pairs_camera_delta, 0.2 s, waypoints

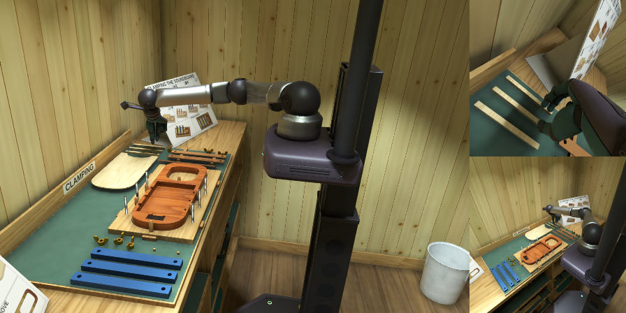R -345 -72 1539, -5 92 40, 4 -39 92, 22, tips 15 28 124, 23 66 126, 7 65 125, -10 40 66, -22 39 60. Base. Camera 647, 5 -91 -41

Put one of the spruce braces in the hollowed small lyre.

position x=-8 y=-6 z=+39 rotation rx=+0.2 ry=+4.9 rz=+2.6 grip=+1 thumb thumb_x=+0 thumb_y=+0 thumb_z=+1 index index_x=+0 index_y=+0 index_z=+0 middle middle_x=+0 middle_y=+0 middle_z=+0 ring ring_x=+0 ring_y=+0 ring_z=+0 little little_x=+0 little_y=+0 little_z=+0
